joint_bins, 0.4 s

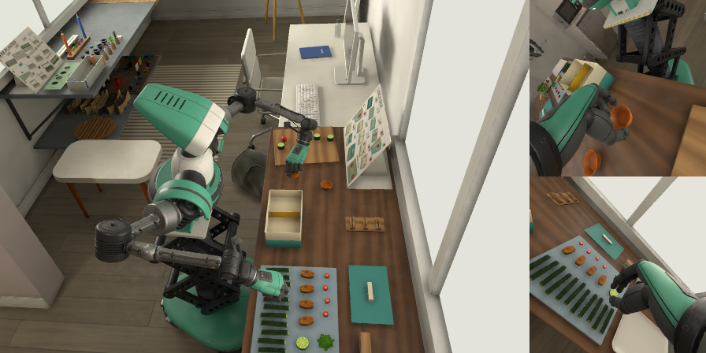R joints 51 131 -48 122 126 -43 -16, 363 -452 1057, 0 0 -100, 98 18 0, 11, tips 15 33 125, 24 60 125, 6 60 125, -10 40 66, -21 39 60. L joints 78 69 -75 105 120 -86 -89, 393 238 920, 1 -2 -100, 52 86 -1, 27, tips 15 -17 124, 15 -75 126, 7 -43 69, -10 -41 61, -21 -40 55. Torso joints 244. Base. Camera 486 -1142 2214, -12 72 -69, 99 9 -7

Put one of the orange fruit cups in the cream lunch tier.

128 128 128 128 128 128 128 32 128 128 128 128 128 128 128 128 128 128 128 128 128 128 128 152 90 128 134 136 107 139 34 128 128 128 128 128 128 128 128 128 128 128 128 128 128 128 128 128 128 128
